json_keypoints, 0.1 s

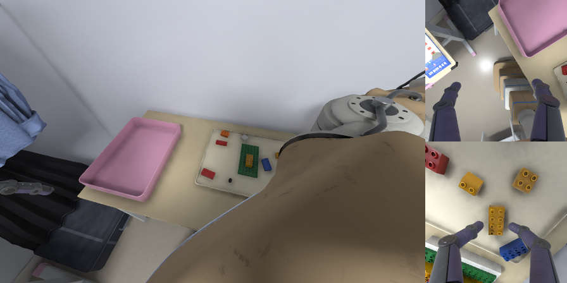R 33 -643 787, 0 0 -100, 87 -49 0, 45, tips 0 -31 146, 0 31 146. L 400 194 1090, 0 0 -100, 0 -100 0, 126, tips 0 75 146, 0 -74 147. Base. Head -45 51. Camera 71 -56 1388, 44 -44 -78, -71 -71 0
{"right": {"points": [32.6, -643.0, 906.7, 4.4, -627.1, 786.6, 61.0, -659.2, 786.7], "thumb": [0.0, -31.1, 146.3], "index": [0.0, 30.5, 146.4]}, "left": {"points": [399.8, 194.4, 1209.6, 399.6, 121.4, 1089.6, 399.5, 267.5, 1089.7], "thumb": [0.0, 74.6, 146.0], "index": [0.0, -74.0, 146.6]}, "base": [0.0, 0.0, 0.000], "head": [-0.784, 0.891]}

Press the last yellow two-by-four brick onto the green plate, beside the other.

{"right": {"points": [33.4, -642.6, 892.9, 8.2, -628.4, 772.8, 58.9, -657.0, 773.0], "thumb": [0.0, -25.1, 146.3], "index": [0.0, 25.5, 146.4]}, "left": {"points": [400.2, 194.3, 1209.5, 399.8, 121.4, 1089.4, 399.7, 267.5, 1089.6]}, "base": [0.2, 0.1, 0.000]}
